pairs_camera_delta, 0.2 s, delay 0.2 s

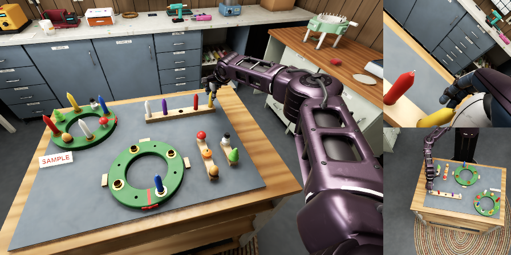R 80 -132 740, 0 70 72, -26 -69 67, 29, tips 13 19 104, 20 61 105, 5 60 105, -9 34 55, -18 33 50. Base. Head -20 46. Camera 1400, 0 -69 -72

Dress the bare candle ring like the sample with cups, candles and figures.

position x=+0 y=+5 z=+5 rotation rx=+0.0 ry=+0.0 rz=+0.0 grip=-6 thumb thumb_x=+0 thumb_y=+2 thumb_z=+0 index index_x=+0 index_y=-2 index_z=+0 middle middle_x=+0 middle_y=-1 middle_z=+0 ring ring_x=+0 ring_y=-1 ring_z=+0 little little_x=+1 little_y=+0 little_z=+0 | base forward=+0 left=+0 turn_left=+0.0
